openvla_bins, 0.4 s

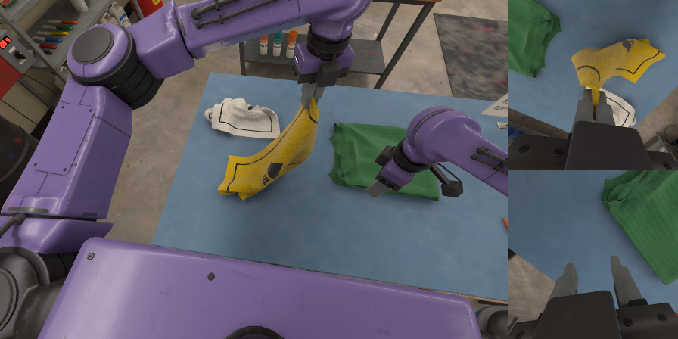R 310 35 556, 0 45 89, 65 -67 34, 47. L 122 -153 491, 0 45 89, -98 18 -10, 7. Base. Head 9 63. Camera 1536, 0 -46 -89

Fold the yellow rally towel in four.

128 128 128 128 128 128 128 128 128 128 128 128 128 16 128 128 128 128 128
